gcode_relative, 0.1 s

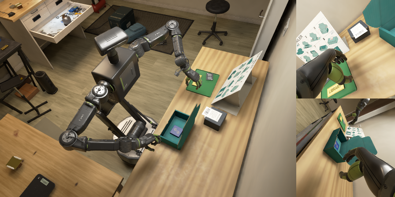R 436 -289 990, 52 10 -85, 14 97 20, 41, tips 15 19 125, 24 75 126, 6 76 125, -10 40 67, -21 40 60. L 465 242 984, 0 -1 -100, -100 2 0, 57, tips 15 -11 124, 21 -83 126, 4 -83 125, -13 -84 122, -28 -85 109. Base. Camera 751 -705 2138, -36 49 -79, 87 47 -11

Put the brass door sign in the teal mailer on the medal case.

T1 G91 G1 X0.0 Y0.0 Z0.0 A0.0 B0.0 C0.0 S41.4
T2 G91 G1 X-2.6 Y21.8 Z-5.6 A0.0 B0.0 C0.0 S56.9
